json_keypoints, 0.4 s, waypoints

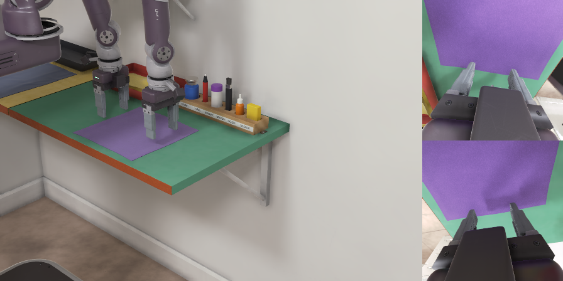R 342 -308 40, 0 1 -100, 100 -3 0, 70. L 345 -103 41, 0 1 -100, -100 2 0, 70. Base. Camera -727 -1430 767, 67 59 -44, 66 -75 0
{"right": {"points": [341.8, -308.5, 160.4, 296.7, -306.4, 40.5, 386.5, -308.9, 40.4]}, "left": {"points": [344.9, -104.2, 161.4, 299.3, -102.4, 41.5, 389.7, -104.5, 41.3]}, "base": [0.0, 0.0, 0.000]}

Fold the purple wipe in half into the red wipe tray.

{"right": {"points": [340.7, -303.6, 133.8, 295.6, -301.9, 13.9, 385.5, -304.4, 13.8]}, "left": {"points": [345.1, -108.3, 133.1, 299.4, -107.4, 13.3, 389.8, -109.6, 12.9]}, "base": [0.1, 0.0, 0.000]}
